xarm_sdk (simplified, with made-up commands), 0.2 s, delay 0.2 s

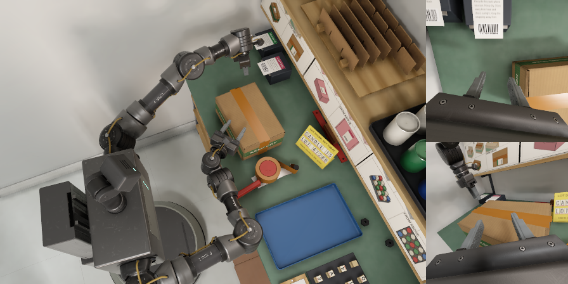R 522 269 187, 70 69 -18, 70 -71 0, 60. L 650 560 156, 14 -4 -99, -13 -99 2, 48. Base. Camera 295 -356 1535, 8 40 -91, 97 -25 -3
right.set_servo_cartesian([522.1, 268.7, 186.8, 179.3, -79.6, 45.3])
right.set_gripper_position(465)
left.set_servo_cartesian([649.7, 559.7, 156.5, 178.6, -8.3, -7.2])
left.set_gripper_position(370)
base.move(0.0, 0.0, 0.0)

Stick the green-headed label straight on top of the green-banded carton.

right.set_servo_cartesian([528.1, 267.7, 183.0, 180.6, -79.3, 43.9])
left.set_servo_cartesian([654.9, 558.6, 151.8, 178.7, -7.9, -7.3])
base.move(0.5, 0.0, 0.0)
